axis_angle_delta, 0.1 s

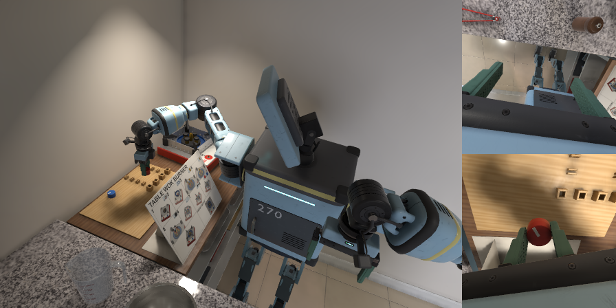R 67 -654 1073, 0 -1 -100, -93 -37 1, 36. L 326 166 1287, 0 0 -100, 0 -100 0, 110. Base. Camera 803 54 1825, -78 -31 -54, -43 90 10

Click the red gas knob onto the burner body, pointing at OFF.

right position: 0.0 0.0 0.0; gripper: 0.0
left position: 0.0 0.0 0.0
base: 0.0 0.0 -4.6
